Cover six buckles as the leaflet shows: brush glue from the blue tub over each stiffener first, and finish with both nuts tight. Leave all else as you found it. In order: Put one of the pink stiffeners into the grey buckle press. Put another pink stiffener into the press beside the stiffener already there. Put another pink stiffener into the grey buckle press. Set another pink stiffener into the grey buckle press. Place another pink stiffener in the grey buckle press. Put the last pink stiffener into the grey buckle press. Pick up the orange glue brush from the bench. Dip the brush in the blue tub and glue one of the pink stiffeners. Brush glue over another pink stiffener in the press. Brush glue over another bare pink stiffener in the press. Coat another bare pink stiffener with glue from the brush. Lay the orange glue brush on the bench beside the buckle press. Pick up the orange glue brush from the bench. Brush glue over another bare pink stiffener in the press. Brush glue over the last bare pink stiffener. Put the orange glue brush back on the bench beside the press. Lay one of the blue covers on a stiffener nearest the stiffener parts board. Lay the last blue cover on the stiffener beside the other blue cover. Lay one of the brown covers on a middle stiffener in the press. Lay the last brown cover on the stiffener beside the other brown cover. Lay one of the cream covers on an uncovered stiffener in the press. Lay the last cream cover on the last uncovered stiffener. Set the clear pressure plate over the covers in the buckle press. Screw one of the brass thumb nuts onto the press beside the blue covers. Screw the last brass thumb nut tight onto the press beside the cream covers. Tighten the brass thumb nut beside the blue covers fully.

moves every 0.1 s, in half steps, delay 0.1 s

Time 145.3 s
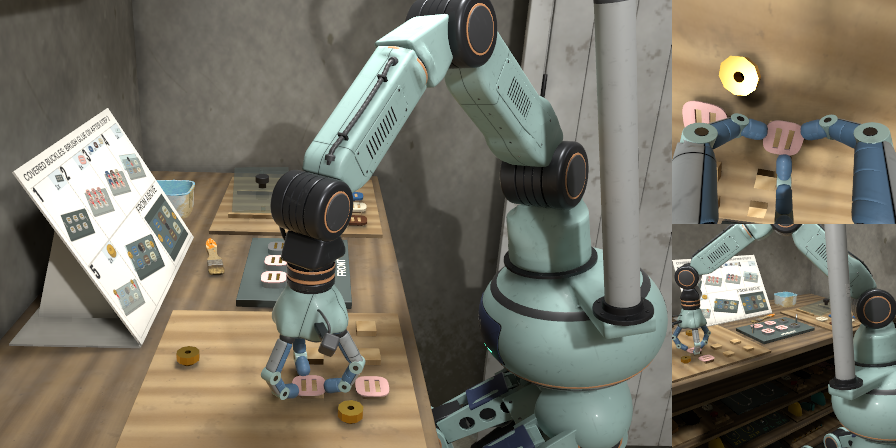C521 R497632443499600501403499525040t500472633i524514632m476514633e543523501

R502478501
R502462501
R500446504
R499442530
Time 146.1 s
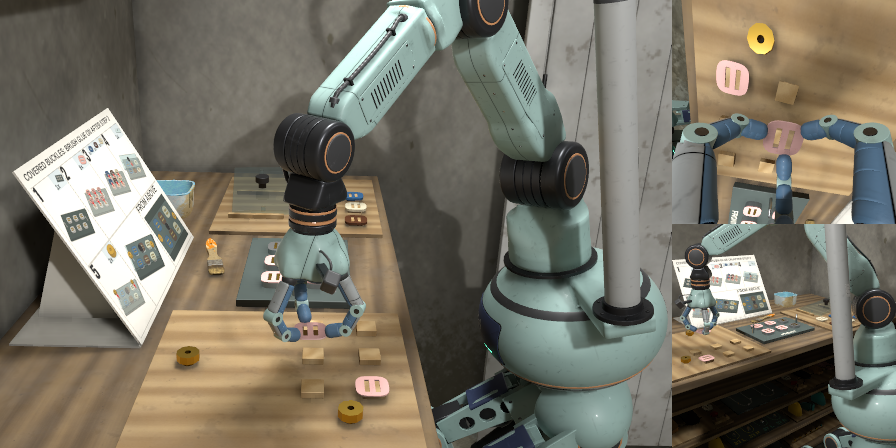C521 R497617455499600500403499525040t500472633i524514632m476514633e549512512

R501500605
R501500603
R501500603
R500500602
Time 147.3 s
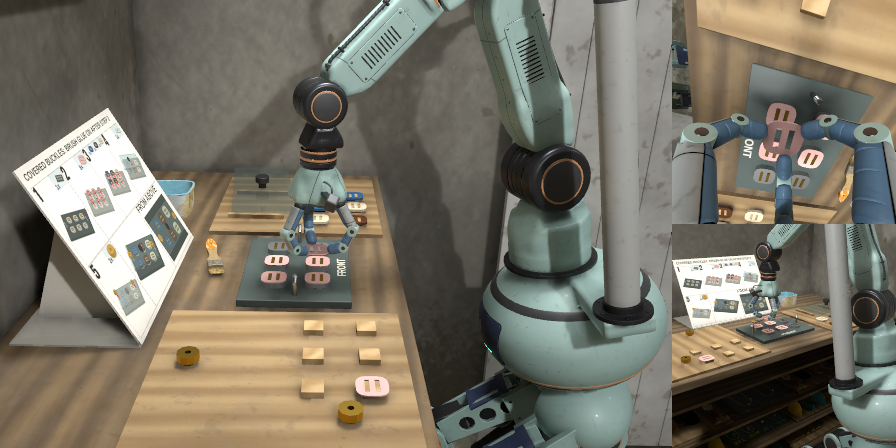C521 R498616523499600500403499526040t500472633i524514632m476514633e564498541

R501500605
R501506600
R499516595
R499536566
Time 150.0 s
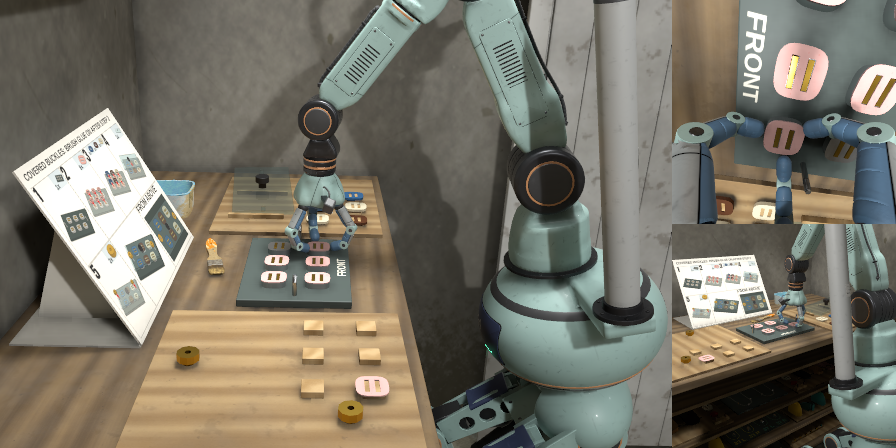C521 R499630555500600501405500531048t500467633i528516633m472516633e556502547

hold
R500488500
R500466500500502500500
R502448487500504500500
R508440466501508498500
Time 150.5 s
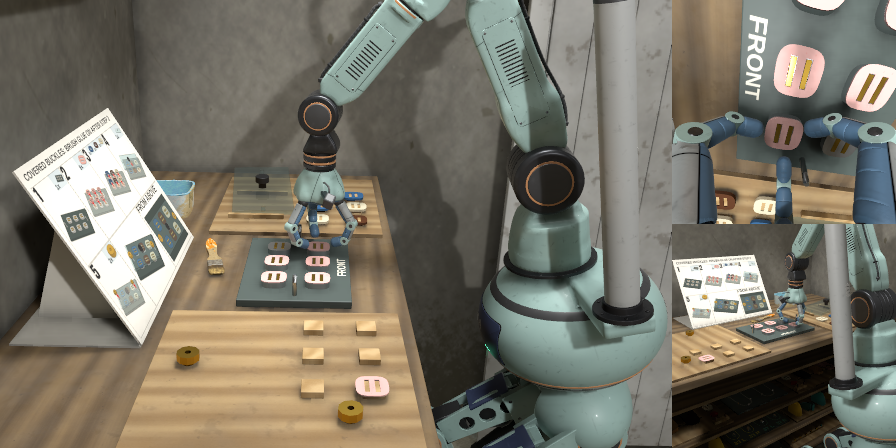C521 R498626556500600501405500531049t500467633i528516633m472516633e559500547

R512450439501512498500
R516476417500512500500
R517496400500512500500
R519502396498512499500
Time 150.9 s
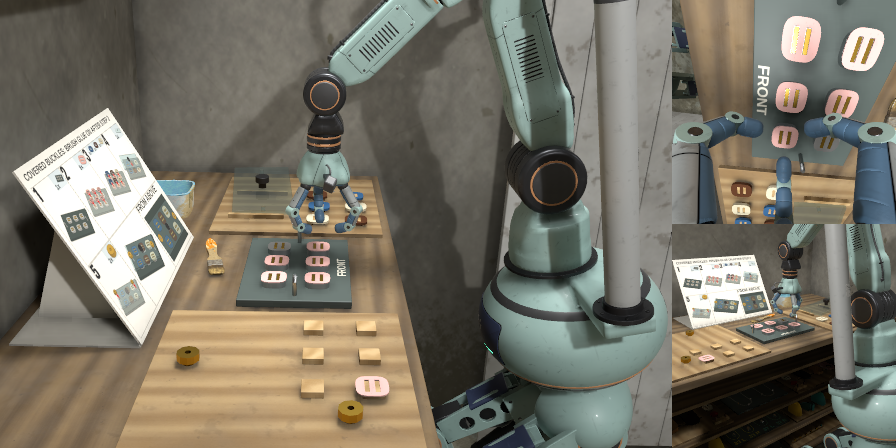C521 R501616543500600502408500539049t500467633i528516633m472516633e567497544

R518500398498510499500
R517500400498510499500
R516502397498512499500
R516502397498512499500
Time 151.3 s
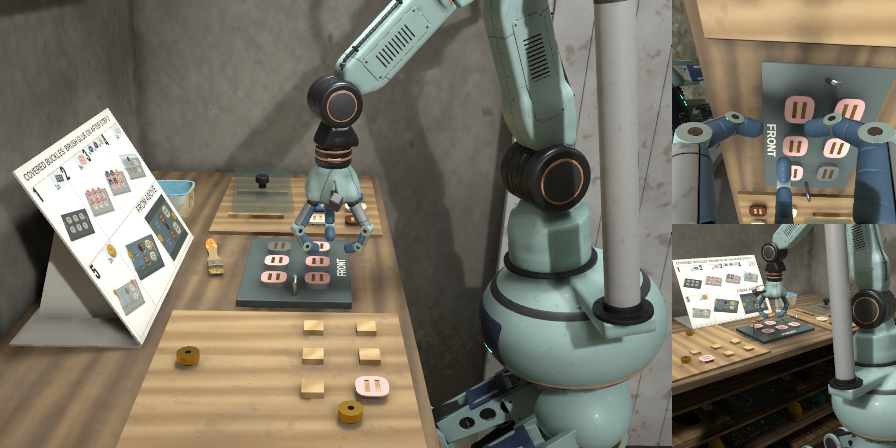C521 R505616521500600502411499546049t500467633i528516633m472516633e568497541

R518500398498510499500
R519500396498510499500
R518502398497510501500
R516502397498512499500
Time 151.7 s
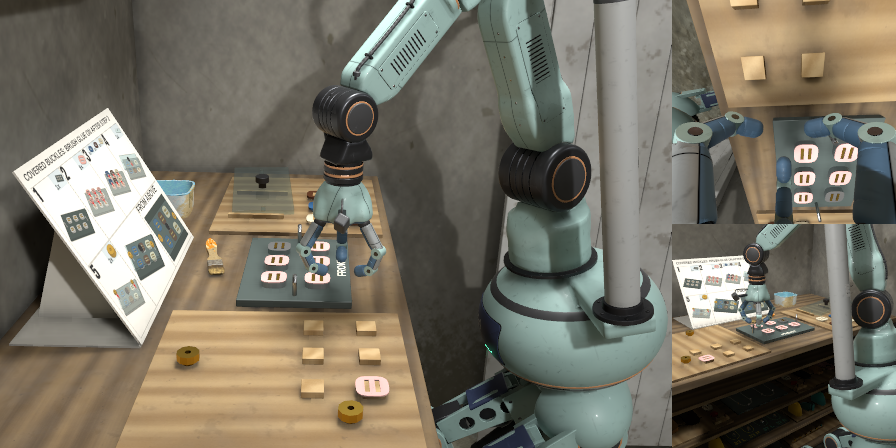C521 R509616498501600502415499553049t500467633i528516633m472516633e564499536

R516500397498512499500
R516500397498510499500
R518500398498510499500
R518500398497512501500
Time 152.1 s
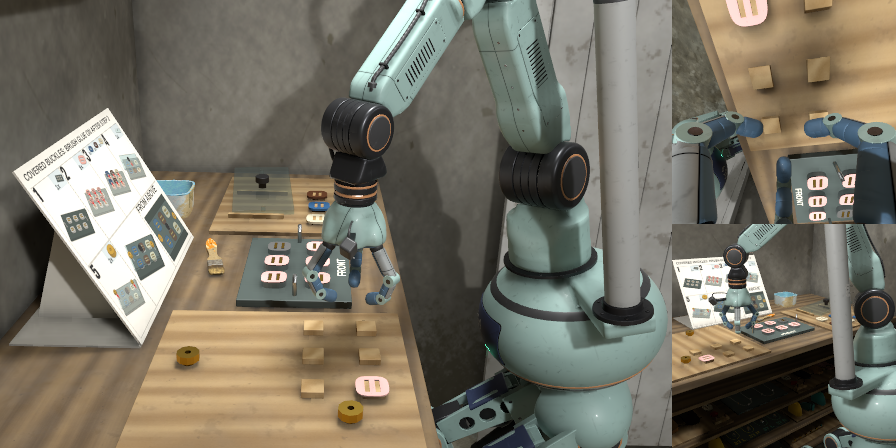C521 R512616475501600502420499560049t500467633i528516633m472516633e560502526

R518502398497512501500
R517504400498514499500
R515514414498512499500
R512530435
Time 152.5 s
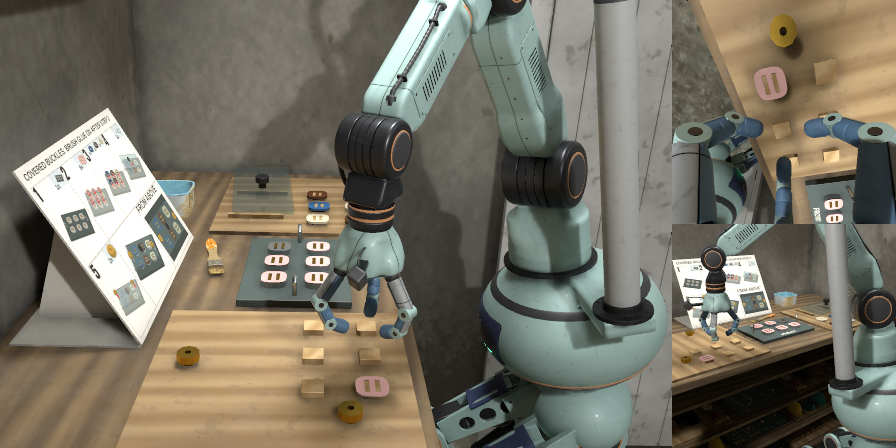C521 R516617453500600502427499568049t500467633i528516633m472516633e557507514

R507538459
R502536483
R500524496
R500510500500500500500
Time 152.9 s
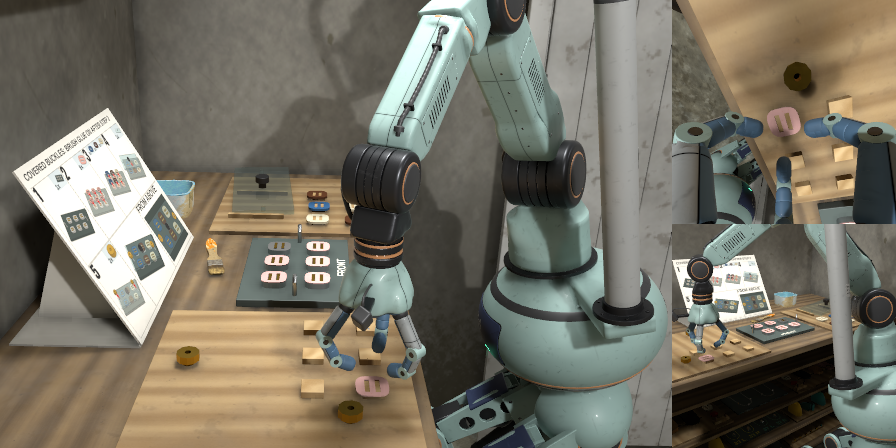C521 R518624443500600501428500570049t500467633i528516633m472516633e554512506

hold
hold
R500516500
R500530500499500502500
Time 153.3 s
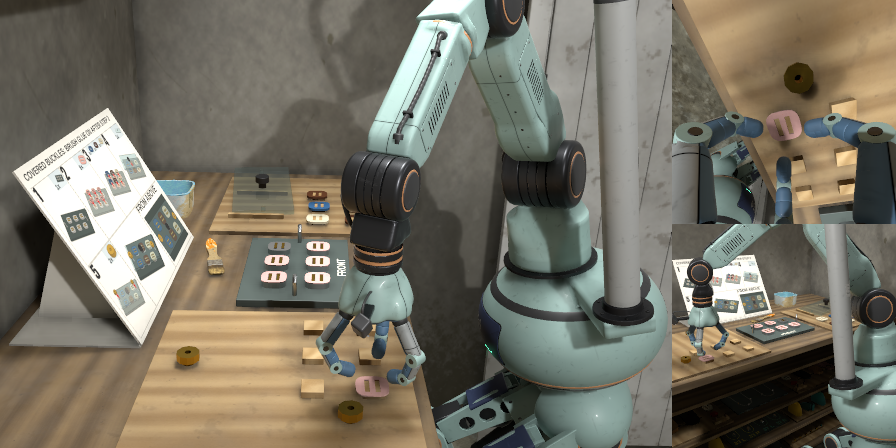C521 R518625443501600501428499570049t500467633i528516633m472516633e554513505

R500532500
R502526501
R502514501
hold
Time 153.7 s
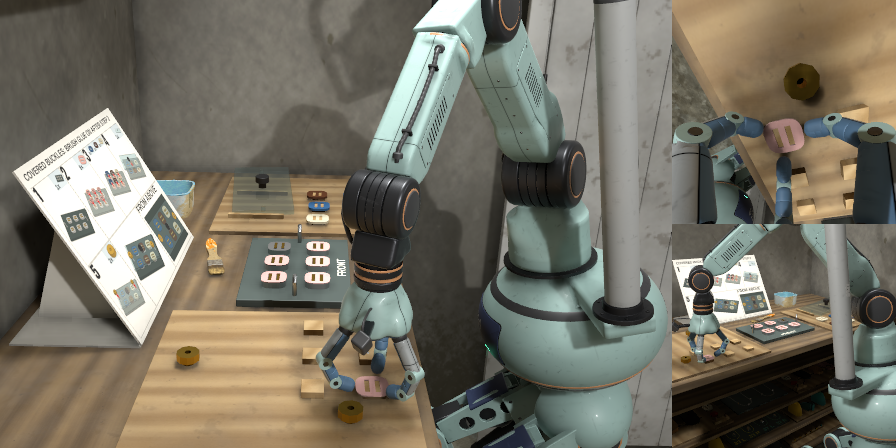C521 R518631443500600501428499570049t500467633i528516633m472516633e552515503

hold
R500500500t500505500i496498499m505498500
hold
Rm505497500
Rt500499500i495497500m502499500
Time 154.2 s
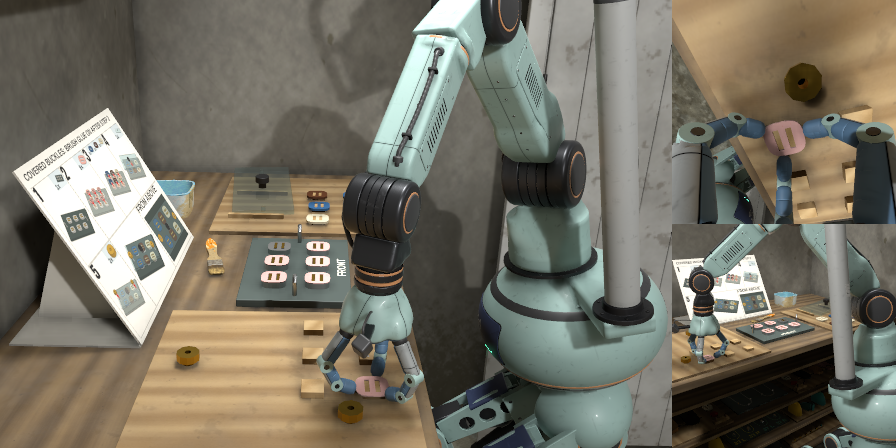C521 R518632443500600501428499570043t500470633i526515633m475515633e552515503

Rt500505498i497498498m503498498
Rt500506498i496497498m504497498
Rt500507498
hold
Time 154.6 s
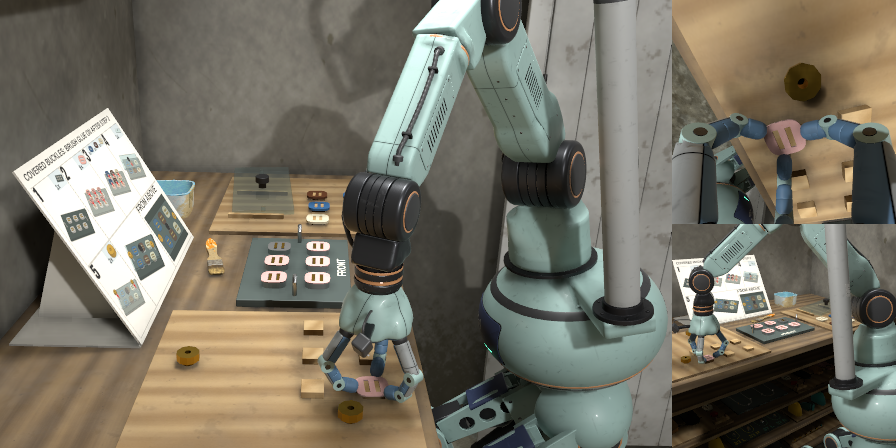C521 R518632443500600501428499570040t500472633i524514632m476514633e552515503

R500498500m505497498
R500494500
R500488500
R500478500i495496497m505496497
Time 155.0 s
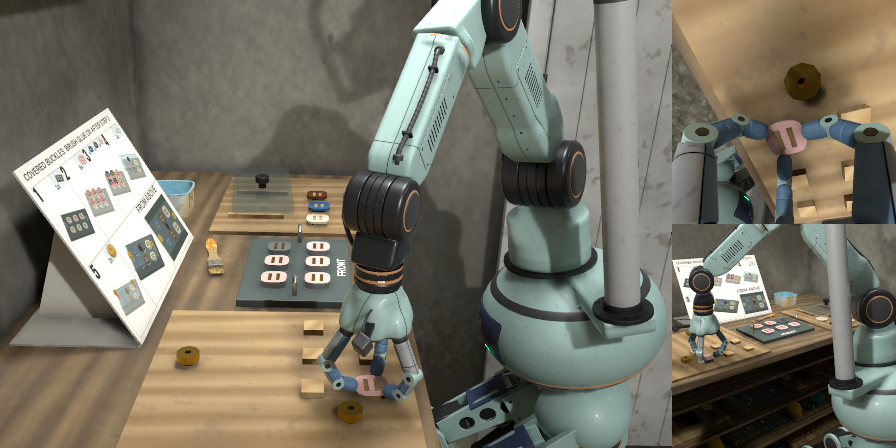C521 R518631443500600501428499570040t500473633i525515633m476515633e552515503

R500460500i494496497m506496497
R500444504t500506497i493495496m507495496
R491444533m508495496
R478454565t500507497i492494495m508494495
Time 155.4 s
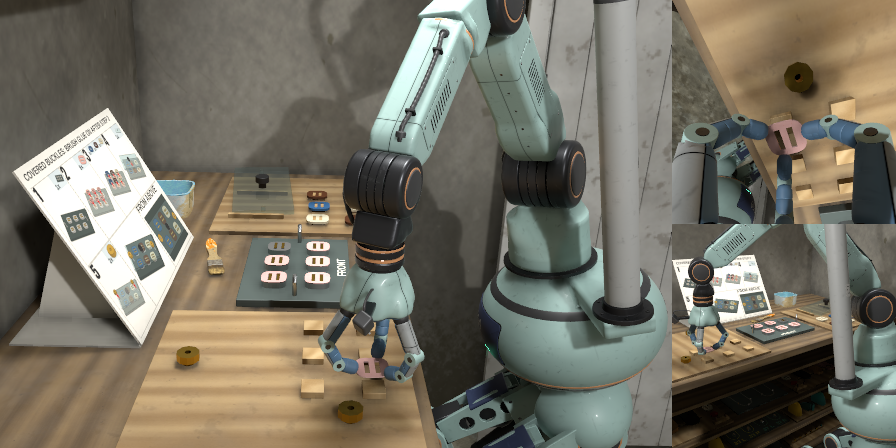C521 R518623443500600501428499570040t500473633i525515633m476515633e555512506

R470474590500500500500
R467492597t500508496i490494494m510494494
R467500602
R466502603t500509496i489493494m512493494
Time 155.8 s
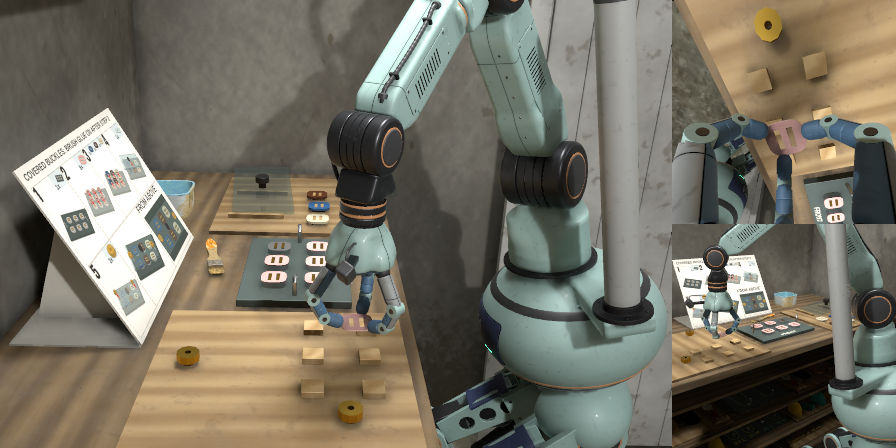C521 R512616461500600500428500570040t500473633i525515633m476515633e557505519

R465500605m511493494
R464500602t500510495i488492493m512493493
R465500601t500511494i487492492m514492492
R465500601t500512494i486491492
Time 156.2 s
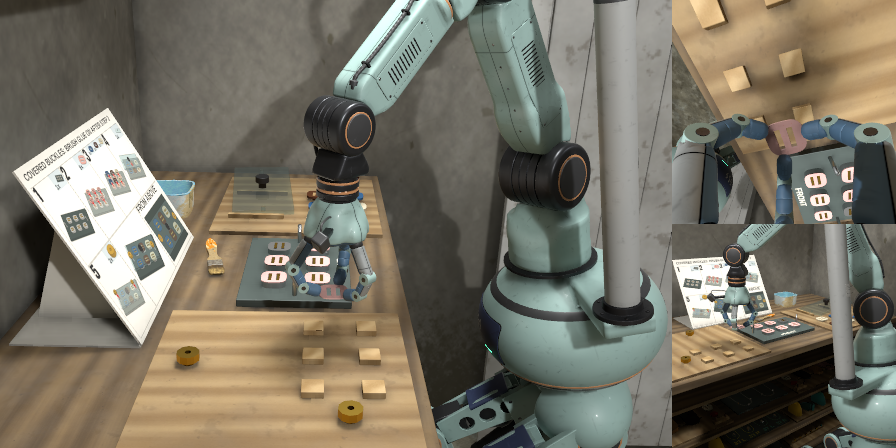C521 R505617484500600500428500570040t500473633i525515633m476515633e559502529

R467500602
R467500602
R464500602
R464500602
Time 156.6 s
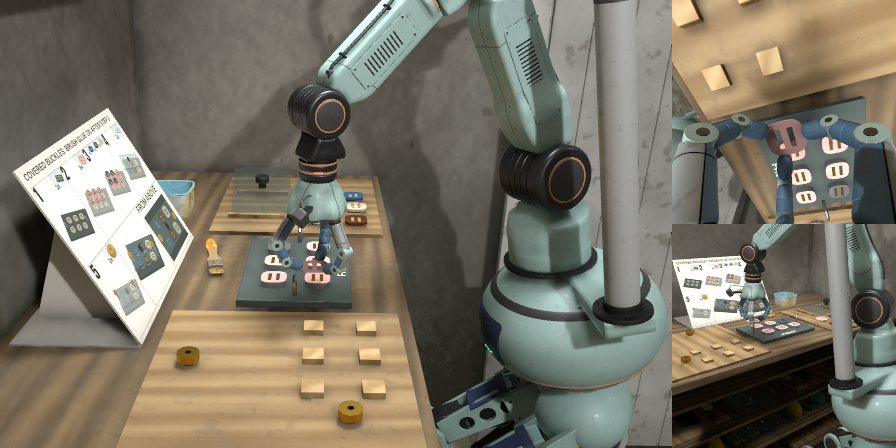C521 R497616506500600500428500570040t500473633i525515633m476515633e560500536

R464500602502502501500
R465500601
R464500602
R465500601
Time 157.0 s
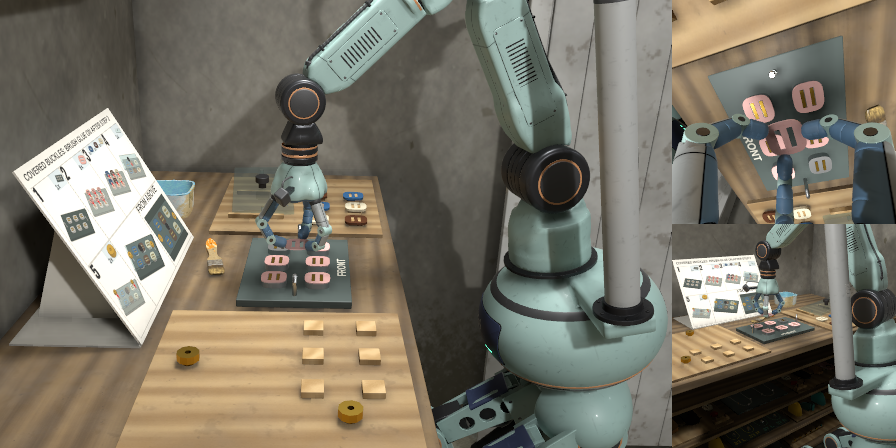C521 R489616529500600500429500570040t500473633i525515633m476515633e558501541

R466504599
R468512593
R477534567
R486554538
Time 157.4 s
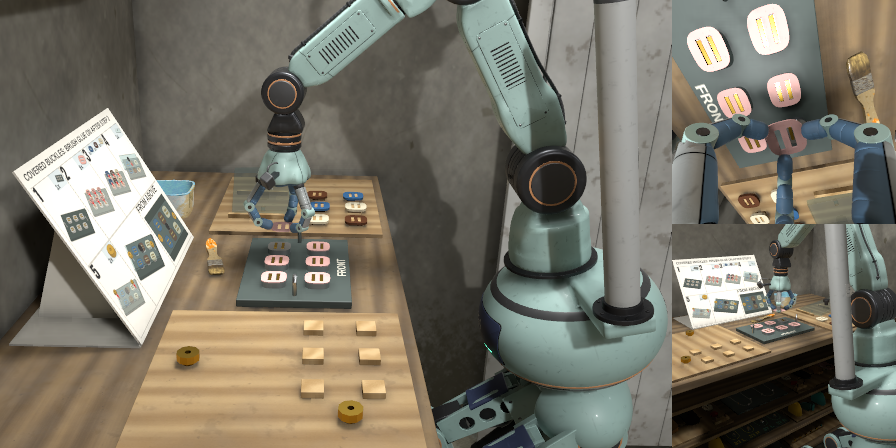C521 R482618551500600500429500570040t500473633i525515633m476515633e553504546

R495552515t500510495i487493493m511492494
R498538504t500509495i489494493m510493494
R500520500i490494494m509494495
hold
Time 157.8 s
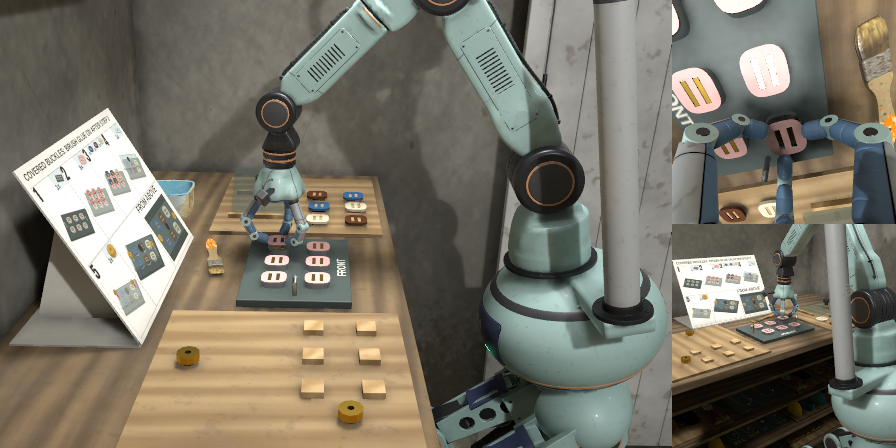C521 R480628556501600501429500570040t500473633i525515633m476515633e546508548

hold
hold
R501500498496500503500
R504502497
R503502499497502501500
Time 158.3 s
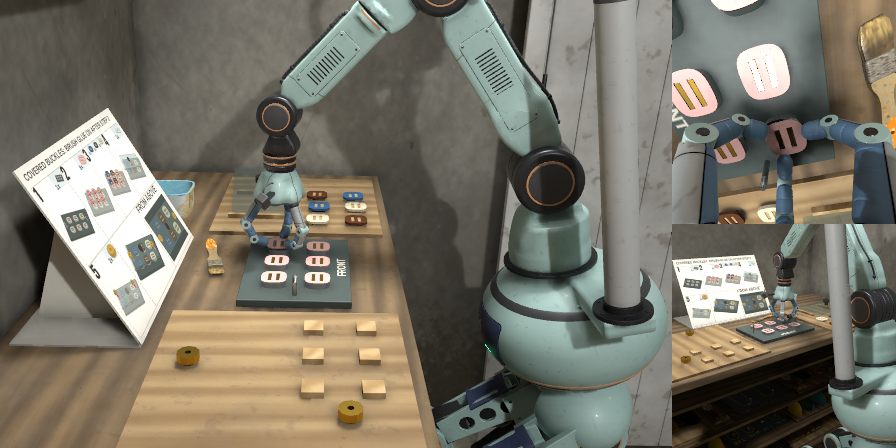C521 R480629555499600500429500570040t500473633i525515633m476515633e546508548

R500504500
R500504500
R500504500
hold
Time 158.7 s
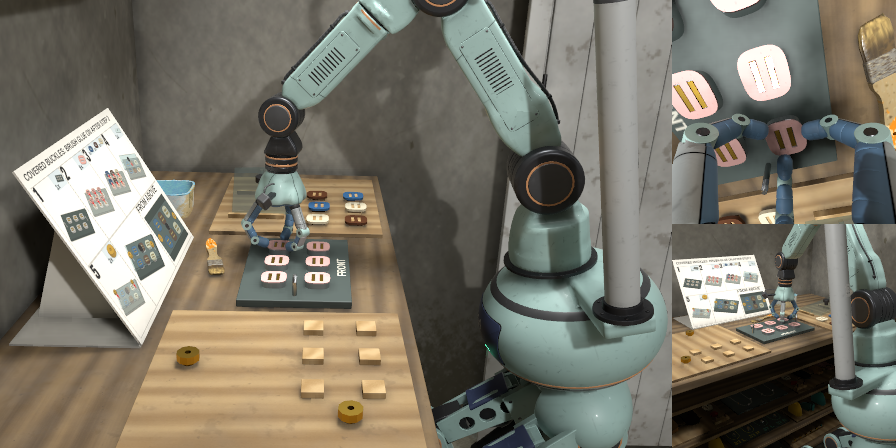C521 R481629555499600499430500571040t500473633i525515633m476515633e546508548

hold
Rt500506497i492495496m507495497
Rt500502499i497498499m503498499
Rt500499500i501501500m499501500
Rt500497500i503502500m497502500
Rt500495500i504502502m496502501
Ri503501501
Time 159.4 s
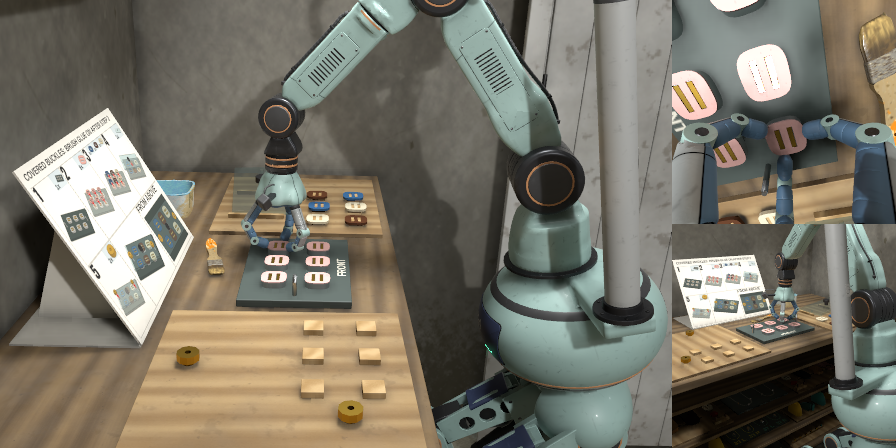C521 R481630555499600499430500571043t500471633i526516633m475516633e545508548

hold
Ri500500499m499500500
R500496500i500500499
R500482500500506500500
R500466500500518500500
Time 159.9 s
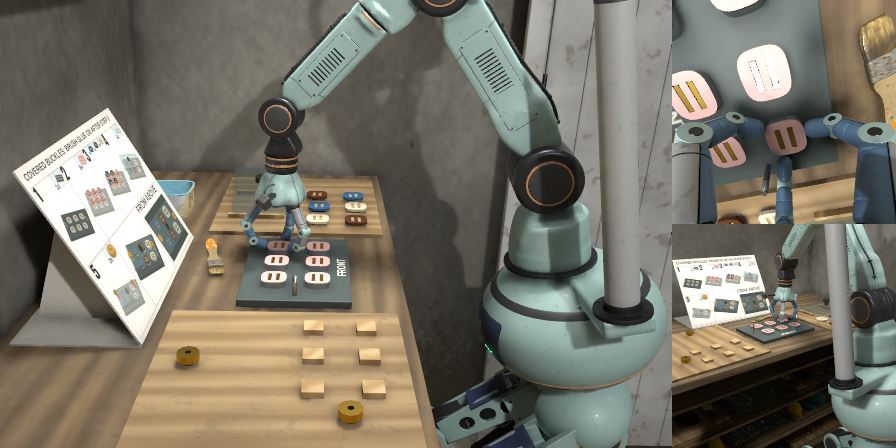C521 R481629555499600499430500571049t500468633i528516633m472517634e546508548

R498454499498540499500
R496452500496560498500
R484458506496568498500
R473472509496570498500
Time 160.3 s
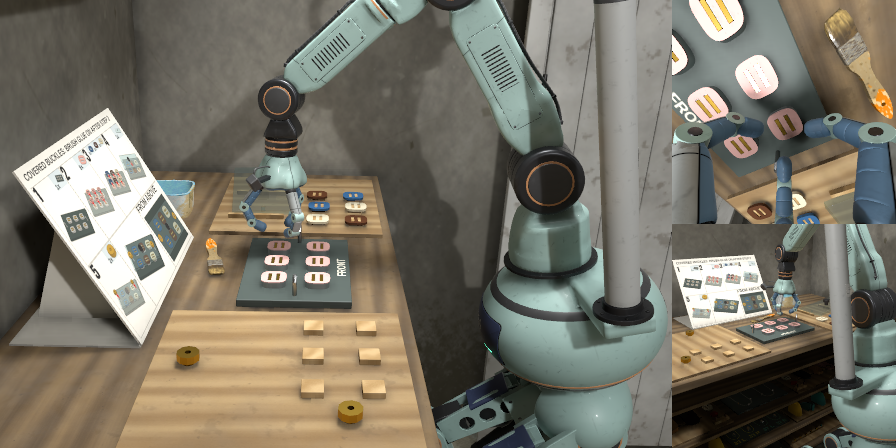C521 R480620555499600498452501588049t500468633i528516633m472517633e550505548

R461486512496570498500
R454496513496570498500
R448500515496572498500
R447500517498572499500
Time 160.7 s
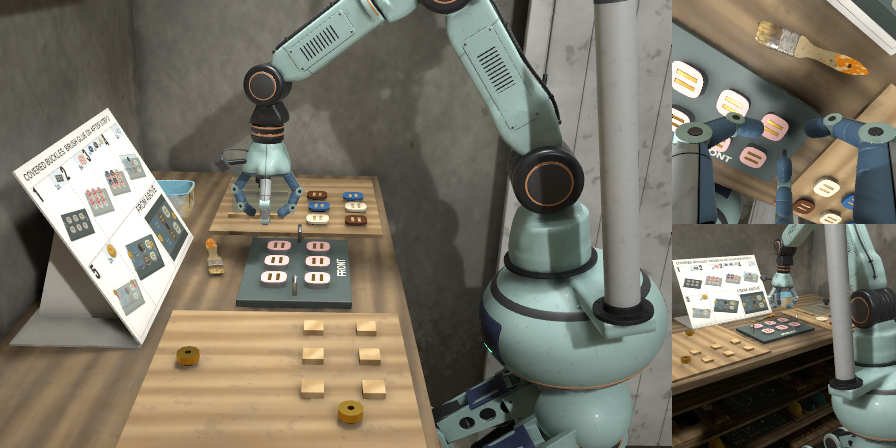C521 R472617558498600496503504600049t500468633i528516633m472517633e547507549

R447500517497570501500
R448500515496570503500
R451500514497570501500
R455502514499570502500
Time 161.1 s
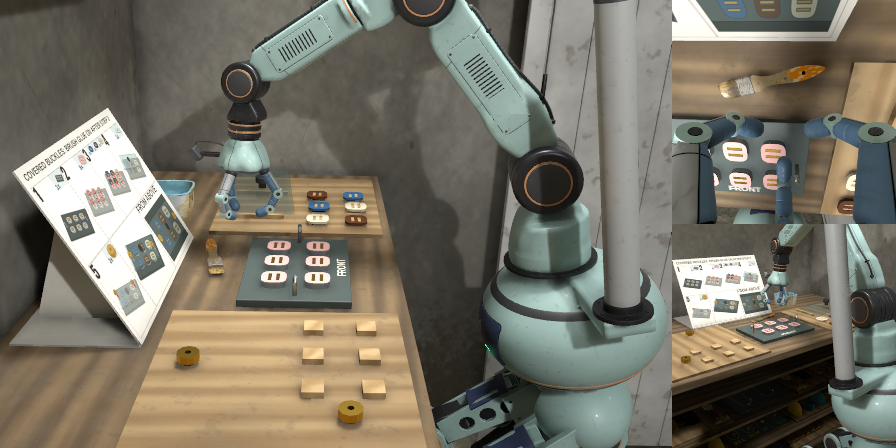C521 R461617561496600495554506584049t500468633i528516633m472517633e539512551

R463508511498570504500
R469514509498562504500
R471534508499538502500
R474552508
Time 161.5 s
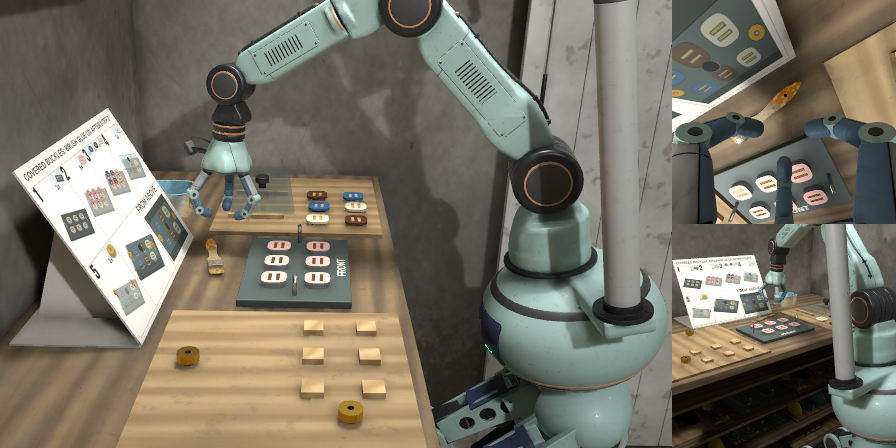C521 R452618564492600497588508546049t500468633i528516633m472517633e534517552

R482550505
R494536504
R500518500
hold
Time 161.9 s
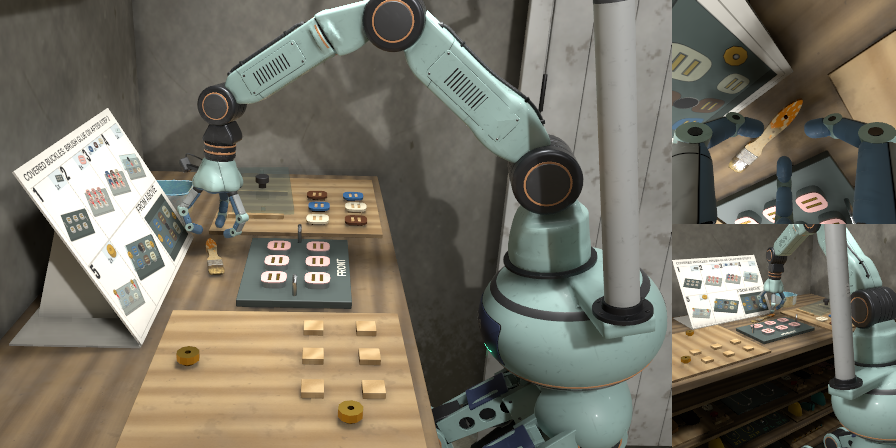C521 R448628565492600497591508541049t500468633i528516633m472517633e529523554

hold
hold
R502516501
R502530501
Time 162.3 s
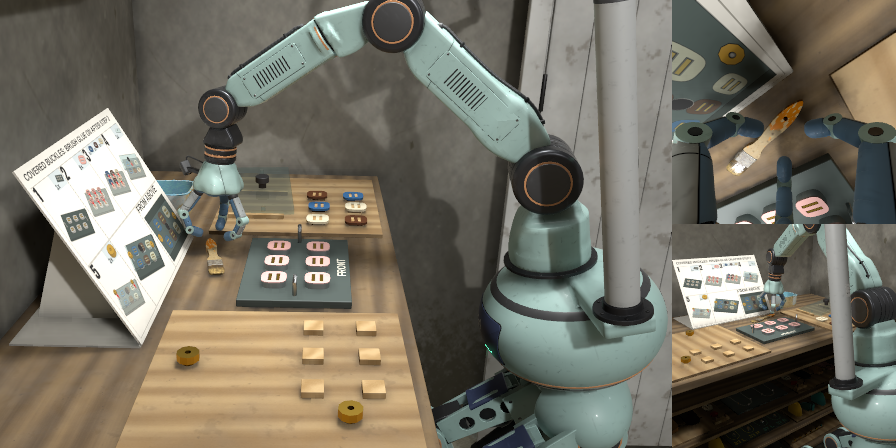C521 R448629565492600497591509541049t500468633i528516633m472517633e528523554

R502534501
R500528500500502500500
R500522500
R500514500500500500500
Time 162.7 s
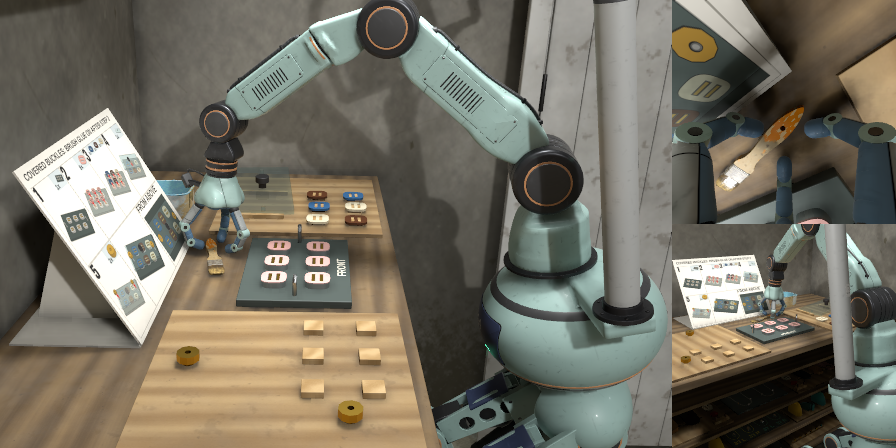C521 R449636565492600497591508541049t500468633i528516633m472517633e526525554

R500510500
Ri500500501
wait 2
Rt500505500i495497501m504498501
hold
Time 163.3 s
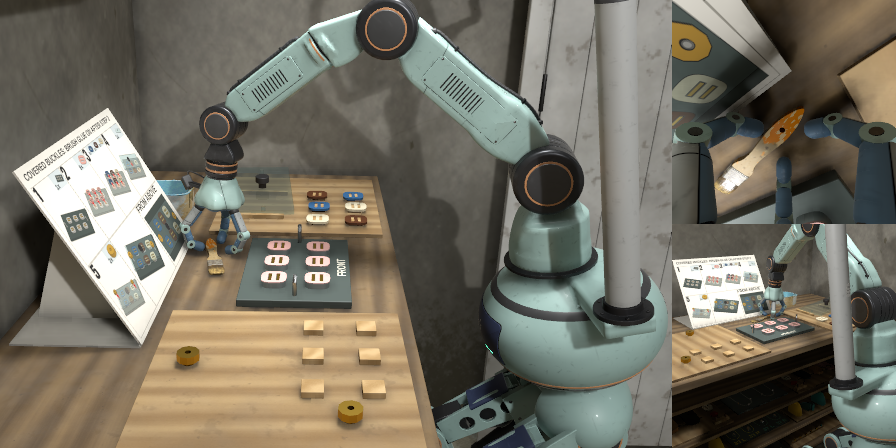C521 R449636565492600497591508541048t500468633i528516632m472516632e526526554

Rt500504499
Rt500505500i496498501m504498501
Rt500506500i496498501m504498501
Rt500505500i496498501
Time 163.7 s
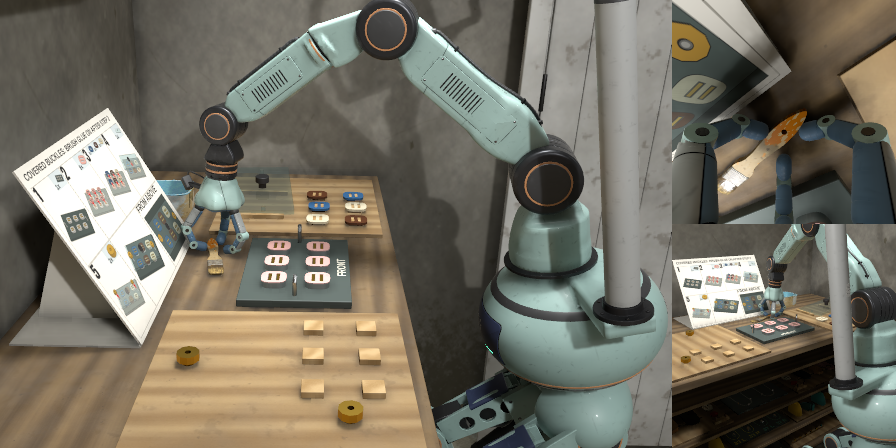C521 R449637565492600498591508541036t500474633i522513632m477513632e526526554

R500508500t500499500i501500501m504498501
R500512500m504498501
R498514499
R498514499m503498501
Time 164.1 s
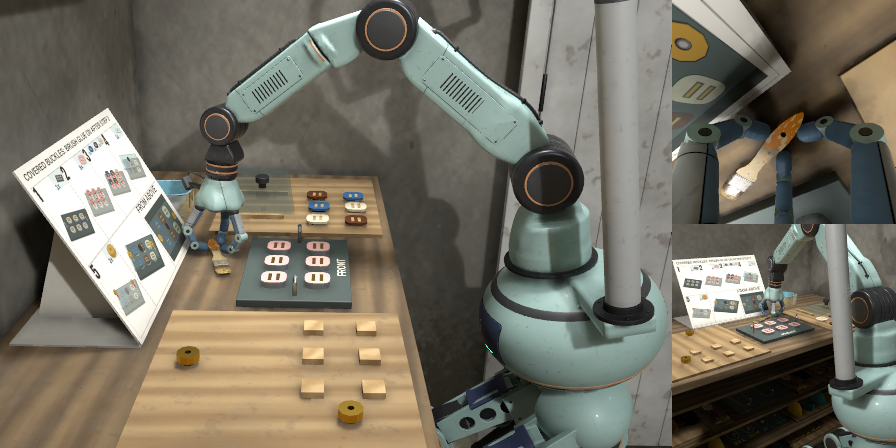C521 R449637565492600498591508541032t500474633i521512631m481511631e526526554

R498516499m503498501
hold
Ri502501502m502499502
Rm502499502
Rm500501502
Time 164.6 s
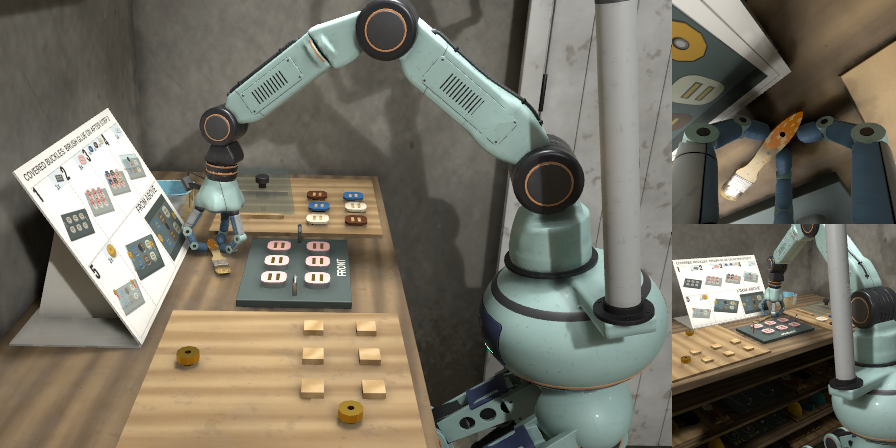C521 R449637565492600498591508541029t500474633i521512630m485508630e526526554

R498516499t500507497i495497499m503498499
Rt500512494i488493495m509494494
Rt500516492i484490491m515491490
R500516500t500514493i488492493
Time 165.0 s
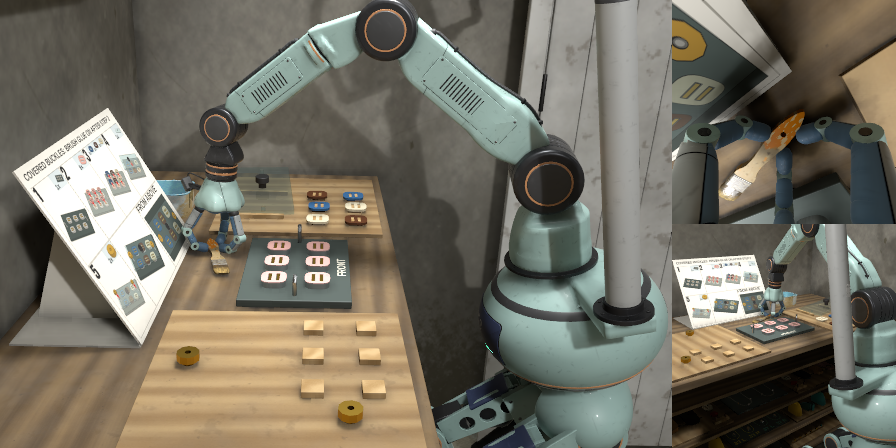C521 R449637565492600498591508541024t500476632i518511629m487509629e525527554

Rt500514494i492492495m512489492
Ri495492497m508488494
Rm504487495
hold
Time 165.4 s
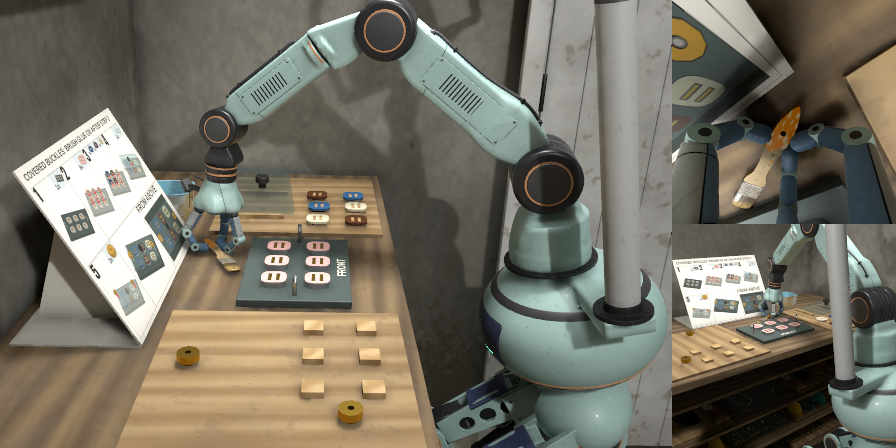C521 R448638565491600497591509541016t500478630i511510627m495510627e525527554

R501502503i497492496m504485493
R502484501
R497454505502498501500
R491420514505496503500t500514492m503484492
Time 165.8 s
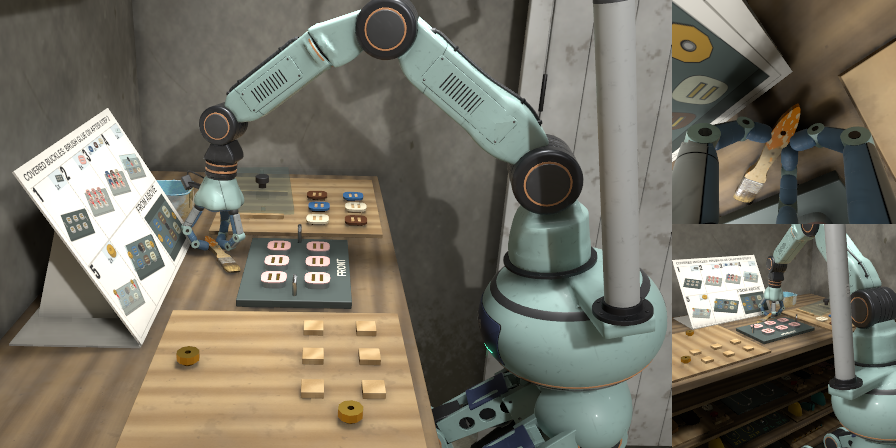C521 R449635565492600497591508541016t500477632i511510628m495510629e526526554

R482404529511494505500
R469406545518490509500
R460414556523486513500
R454418562524486514500i498492496m502483491
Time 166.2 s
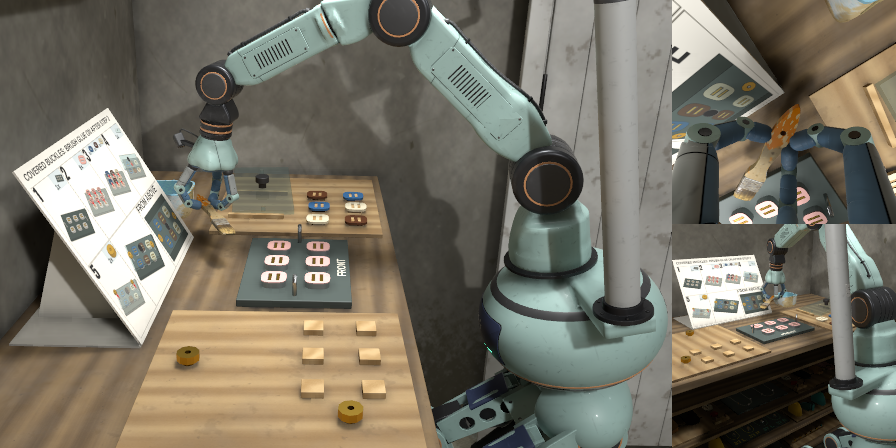C521 R443615573486599507587509548016t500477632i510510628m495510629e531520554

R454428569523486513500
R447440577523486516500
R442454583524486518500i499492497m501482491
R439464586524484518500
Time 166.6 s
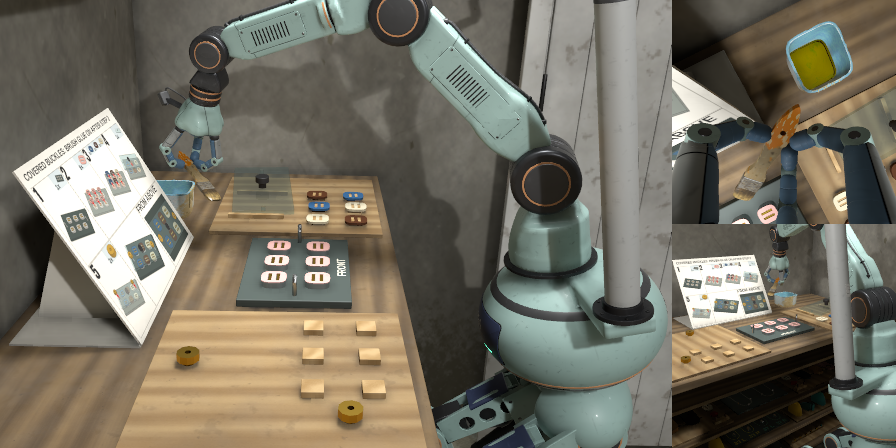C521 R431600589474594522581509558016t500477632i510510628m495510629e531520556

R436476591524484520500
R436486591524486520500
R435490593522486519500i500492497
R436490591519486520500
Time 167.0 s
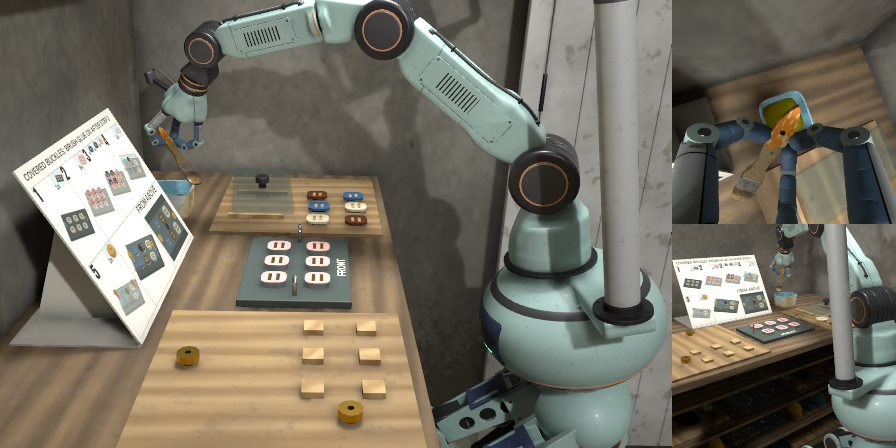C521 R417595609458585533572509569016t500477632i510509628m494509629e527527562

R439492584519486520500
R449492573516488517500
R460494556513492515500i501492498m501483492
R470496539508494511500
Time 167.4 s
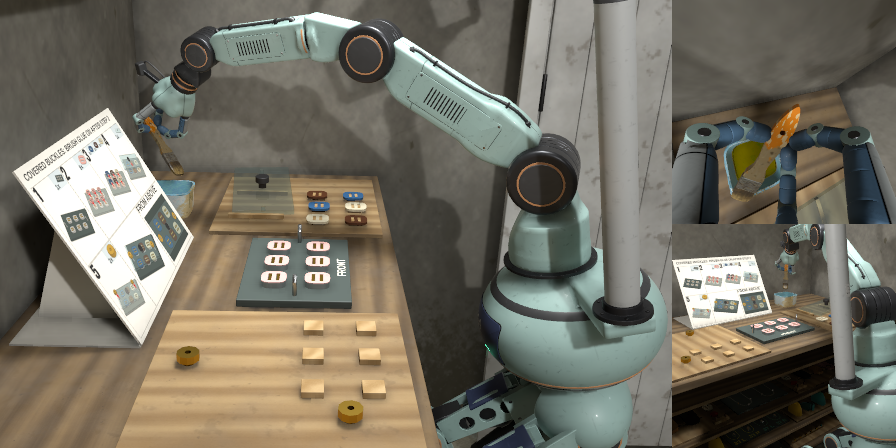C521 R405593627445575538564508576016t500477632i510509628m494509629e521538570

R482498524505496507500
hold
Ri502491498
hold
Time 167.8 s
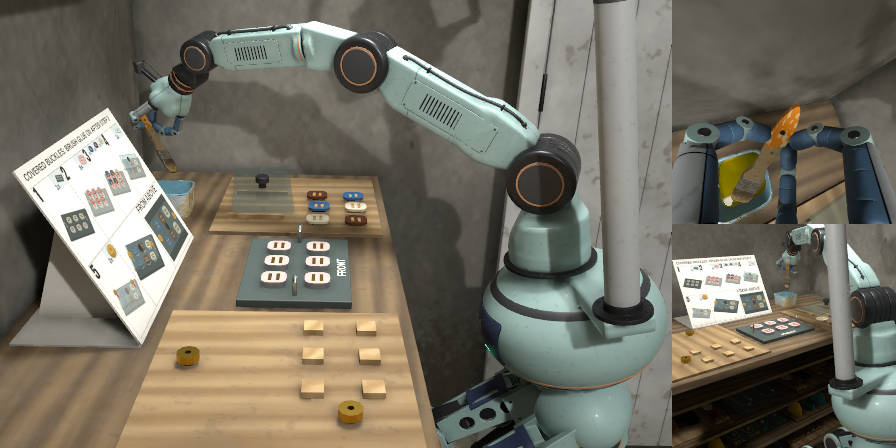C521 R402592631441571539562508578016t500477632i511509628m494509629e519543574

hold
R503516499501500503500
R504534497499500506500
R504552495500498509500
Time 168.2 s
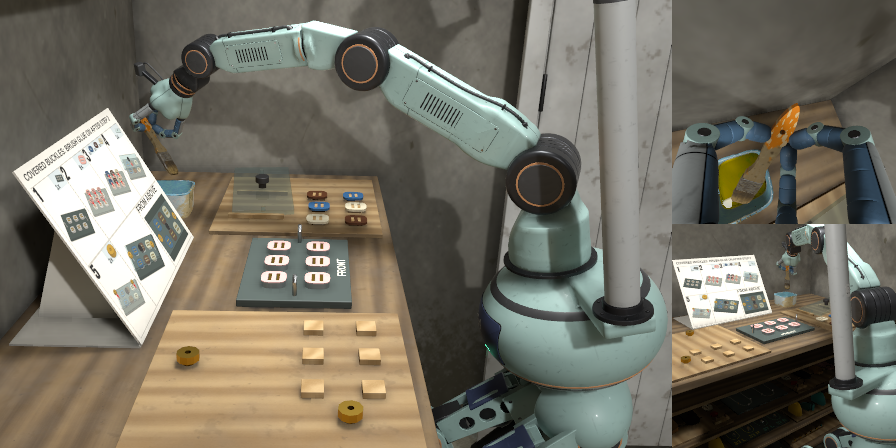C521 R402594631440570539562509578016t500477632i511509629m494509629e519542573

R506562496499498511500
R506560496499498511500
R506550496500500509500i502490497m501484492
R504540495499500506500
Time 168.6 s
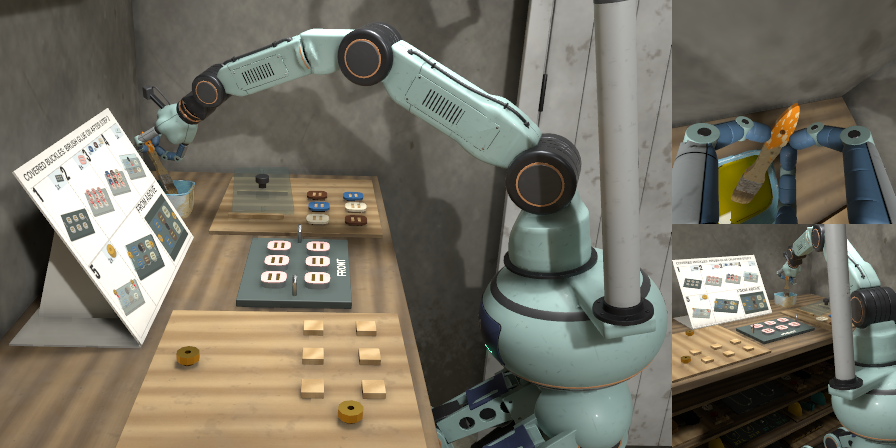C521 R403607630434565538560514579016t500477632i511509629m494509629e521540573

R502526496500498504500
R502516501
R502506501500500500500
R500502500
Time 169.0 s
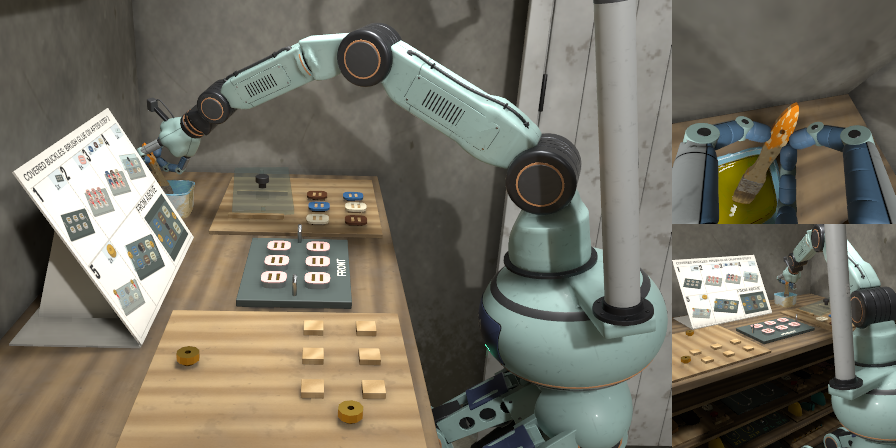C521 R403612629432563538559516579016t500477632i512508628m495509629e520540573

hold
hold
hold
R497474501
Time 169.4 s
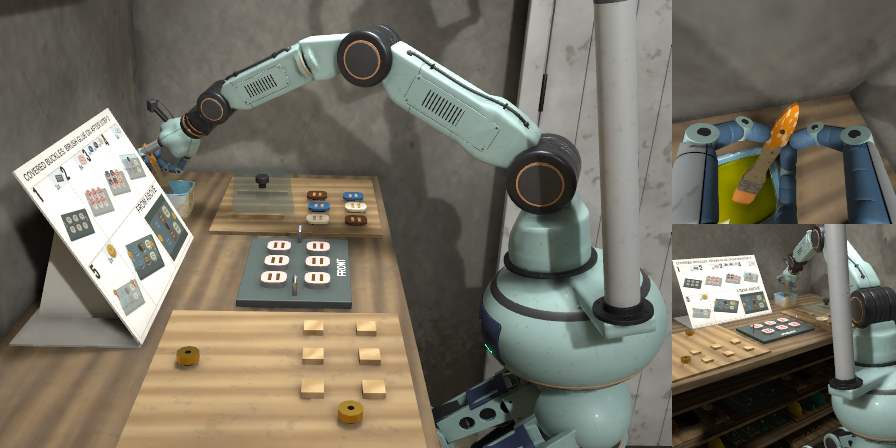C521 R403612629432563538559516579016t500477632i512508628m495509629e520540573

R496446503
R496418505
R498406499498498499500
R520428472499482497500
